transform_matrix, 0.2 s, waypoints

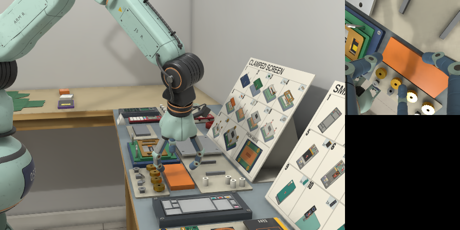R 448 -192 46, 0 34 -94, -1 -94 -34, 75, tips 0 -45 146, 39 23 147, -39 23 147. Base. Camera 250 -1191 410, 18 95 -24, 98 -19 -1
matrix: 1.000 -0.007 0.001 0.448 -0.007 -0.939 0.343 -0.192 -0.002 -0.343 -0.939 0.046; gripper: 0.075; thumb: 0.000 -0.045 0.146; index: 0.039 0.023 0.147; middle: -0.039 0.023 0.147
base: 0.000 0.000 0.000

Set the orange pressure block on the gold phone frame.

matrix: 1.000 -0.005 0.001 0.449 -0.005 -0.940 0.342 -0.191 -0.001 -0.342 -0.940 0.038; thumb: 0.000 -0.045 0.147; index: 0.039 0.022 0.147
